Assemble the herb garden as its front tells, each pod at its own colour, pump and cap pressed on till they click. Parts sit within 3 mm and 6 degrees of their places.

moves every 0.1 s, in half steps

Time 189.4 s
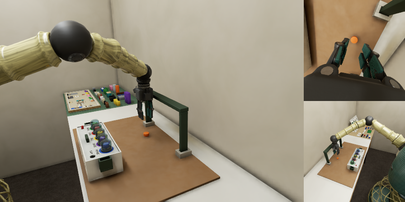C517 R489596502500600500591500540041e442498400

R499508497
hold
hold
R499520502
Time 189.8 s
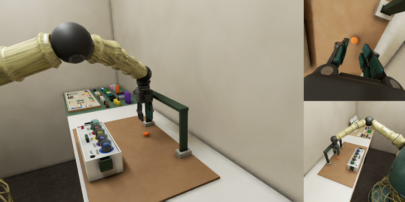C517 R489597502500600500592500540041e442498400

R499544502
R499560502
R497562501e508534507
R498556499
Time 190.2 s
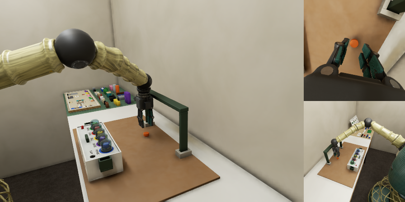C517 R489609502500600500591500540041e443504402

R498550499
R498540499
R498532499
R500524500
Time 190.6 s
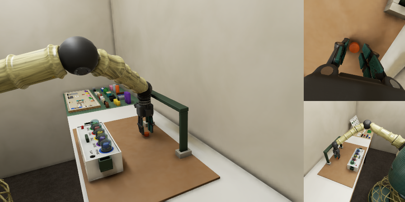C517 R488618502500600500592500540041e444508404

R500516500
R499506502
hold
R497498501500500500460
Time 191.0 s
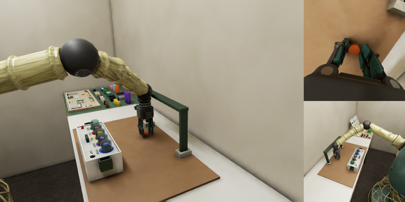C517 R489620502500600500592500540041e444509404

hold
hold
R500500500
hold
